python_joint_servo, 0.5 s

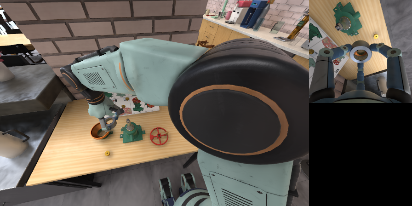R joints -47 17 87 -8 68 -72, 347 361 221, 0 2 -100, -51 86 1, 50, tips 0 -32 146, 29 17 146, -29 17 146. Torso joints 191. Base. Camera 55 197 638, 66 -11 -74, -17 -99 0
arm.servo_j([-0.819, 0.291, 1.517, -0.133, 1.194, -1.254])
arm.gripper.move(0.050)
arm.move_thumb(0.000, -0.032, 0.146)
arm.move_index(0.029, 0.017, 0.146)
arm.move_middle(-0.029, 0.017, 0.146)
torso.move(0.191)
base.move(0.000, 0.000, 0.000)

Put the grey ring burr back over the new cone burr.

arm.servo_j([-0.666, 0.213, 1.634, -0.118, 1.142, -1.406])
arm.gripper.move(0.035)
arm.move_thumb(0.000, -0.020, 0.142)
arm.move_index(0.014, 0.008, 0.140)
arm.move_middle(-0.013, 0.008, 0.140)
